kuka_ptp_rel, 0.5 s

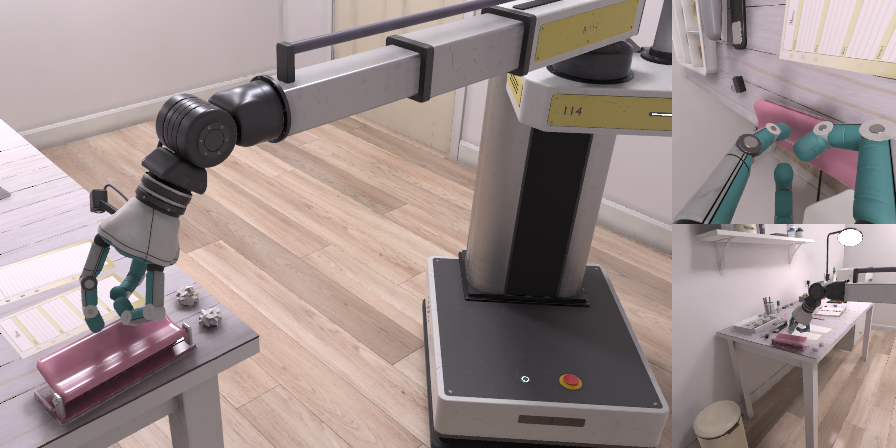R joints 44 206 220 0 -53 -160, 775 -709 814, 43 -42 -80, -30 77 -57, 10, tips 0 0 147, 17 10 108, -17 9 108. Torso joints 531. Camera 1407 -402 1332, -86 -5 -51, -7 100 2

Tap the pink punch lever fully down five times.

PTP_REL {A1 -0.23, A2 19.7, A3 19.6, A4 -0.47, A5 -10.88, A6 -0.31}
GRIP(9.5)
